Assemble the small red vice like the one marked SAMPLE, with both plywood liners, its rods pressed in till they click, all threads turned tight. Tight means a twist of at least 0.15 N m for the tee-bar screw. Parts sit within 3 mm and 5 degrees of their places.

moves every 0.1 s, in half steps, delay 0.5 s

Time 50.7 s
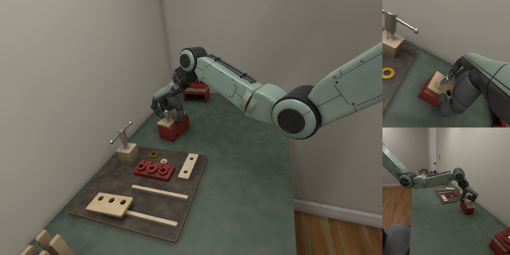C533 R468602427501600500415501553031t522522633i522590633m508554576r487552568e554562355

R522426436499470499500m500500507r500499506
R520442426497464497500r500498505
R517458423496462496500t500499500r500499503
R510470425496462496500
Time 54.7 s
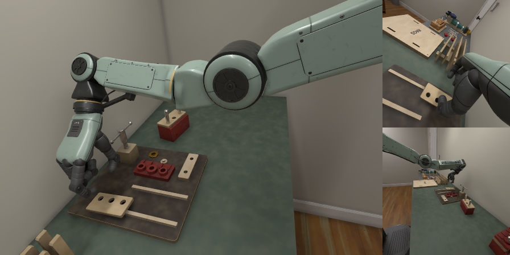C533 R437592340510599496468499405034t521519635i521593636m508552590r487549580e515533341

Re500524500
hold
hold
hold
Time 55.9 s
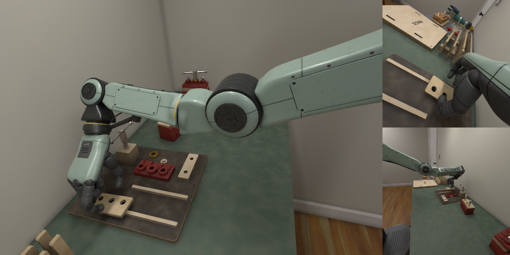C533 R437606340510599496468499405034t521519635i521593636m508552590r487549580e515547341

hold
hold
R501504501t501504494i501497494
R501506501t501505494i501495494
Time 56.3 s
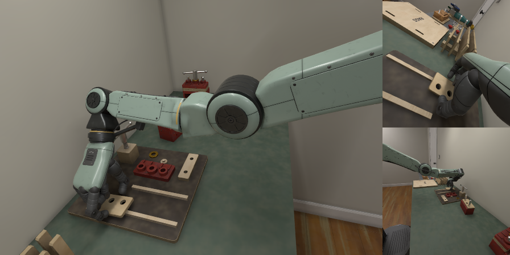C533 R438612340511599495467499406034t521519635i521593636m508552590r487549580e516548341

R500504500t500502498i500499500
Rt500502503i500497503m500500498r500500499
R500498500t499502502i500496501m500500497r500500498
R500492500t500503499i501495498r500500497
R500482500m500500498
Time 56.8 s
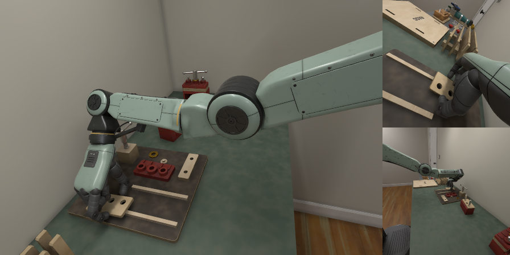C533 R438613340511599495467499406034t521520634i521593635m508552590r487549580e516549341

R500466500t501504498
R502444504500502500500t500505499m500500498r500500499
R505424510501506501500t500506499i500495499
R509412522501514501500
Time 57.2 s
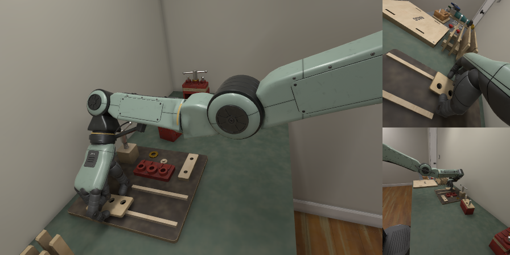C533 R438613340510599495467499406031t521522633i521591634m508552588r487549579e516548341

R514410535501520499500t501507498i501494498m500500499r500501498
R516416548503526500500
R519430556503532500500t500508498i501492497m500500498
R522446559503536500500
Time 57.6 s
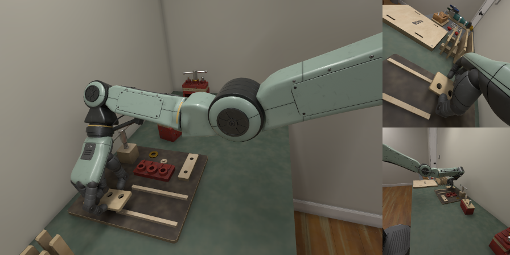C533 R438605340510599495466499406031t521521631i522590633m508552586r487549576e517550341

R522458559504536498500t500510498i501491497r500500499
R519468559504534498500
R519474559503534500500t501511498i502489497m500500499
R520478557504536501500
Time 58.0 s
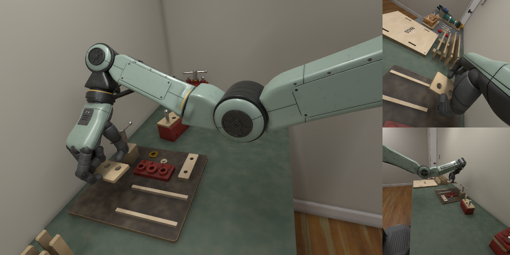C533 R440586347508600496453500412031t522522631i522591633m508553585r487549575e520553344

R522482559504536501500t501512497i502488496m500500498r500500499
R522486559504534501500
R520490557503534500500t501514496i502487496
R520492557503534500500
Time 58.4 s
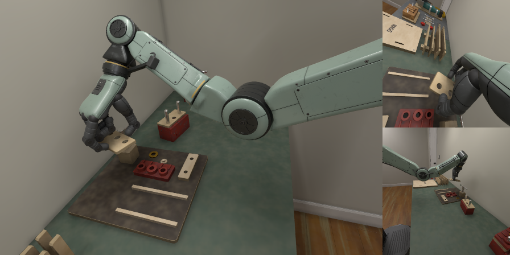C533 R445576361507600496431503428031t521522631i521591633m508552583r487550574e525556350

R520494557504534501500t501515496i502486495m500500499r500501499
R520496557504534501500
R520498557503534503500t501516496i502484495m500501499r500501498
R520500557503534503500
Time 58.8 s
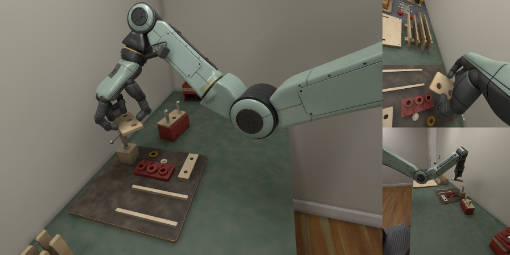C533 R449572372506600497416503446030t522522632i522590633m508553582r487550573e530559354

R520502557504534501500t501518495i502483494m500501499
R522504559504536501500
R520506557501536501500
R520506557501534501500t501520495i503481494m500500499r500500499
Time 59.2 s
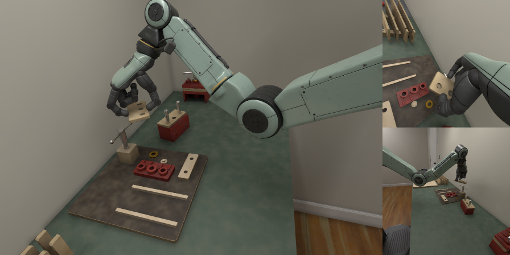C533 R454570387504600498404503474030t522522632i522591633m508553580r487550572e535562357

R520508557503534503500
R520510557503534503500t501521494i503480493m500500499
R520510557503534503500
R519514556501534501500t501522493i503479492m500500499r500501499
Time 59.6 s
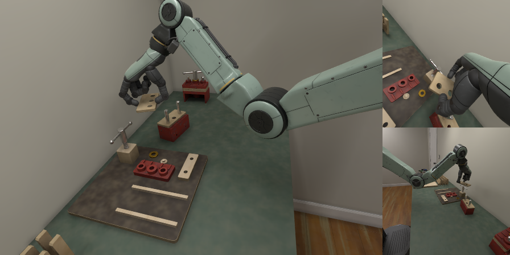C533 R458571400502600499400502501031t522522632i521590633m508554579r487551570e539565360

R519516553501532501500
R516514542503526500500t501523492i504478491m500500498
R511512527503518500500
R505506513
